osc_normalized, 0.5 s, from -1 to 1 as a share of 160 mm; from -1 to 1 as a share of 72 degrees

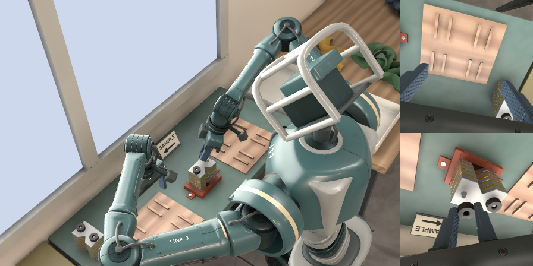R 407 -23 124, 27 21 -94, -59 80 0, 24. L 397 243 177, 0 1 -100, 0 100 1, 110. Base. Camera -247 761 1220, 46 -54 -70, -79 -62 -4

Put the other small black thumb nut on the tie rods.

[-0.061, -0.046, -0.065, -0.001, -0.001, 0.031, 0.67, 0.000, 0.000, 0.000, 0.000, 0.000, 0.000, -1.00, 0.000, 0.000, 0.000]
